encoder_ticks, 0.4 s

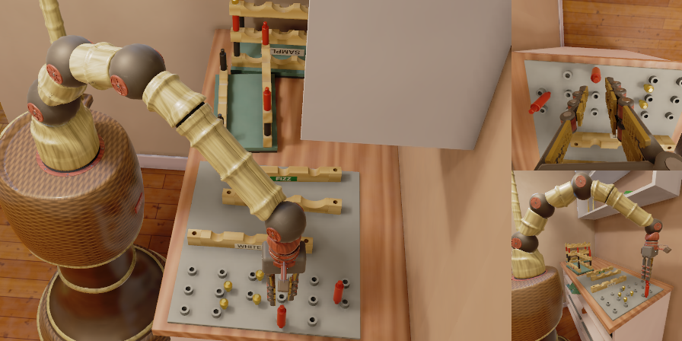R joints 26 34 24 65 0 57 -128, 672 -308 156, 0 1 -100, -98 -21 0, 28. Torso joints 234. Base. Camera 780 -1079 1484, -14 64 -76, 98 21 -1
2341,2438,2321,2790,2052,2691,588,28,234,0,0,2048

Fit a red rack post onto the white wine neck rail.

2341,2447,2327,2787,2049,2672,590,28,234,0,0,2048
